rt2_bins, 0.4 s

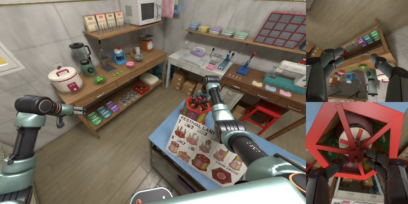R 645 -446 196, 17 -5 -98, 44 90 3, 38, tips 0 -28 146, 12 27 146, -12 27 147. L 563 369 316, 50 0 -87, 0 100 0, 56, tips 0 37 145, 12 -36 146, -12 -36 146. Base. Camera 134 -12 803, 68 -10 -73, -15 -99 0

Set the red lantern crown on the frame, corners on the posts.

0 126 126 149 128 127 125 160 128 125 128 128 132 128 128 132 128 128 128 128 128 128 128 142 128 128 128 128 128 128 128 128 128 128 128 128
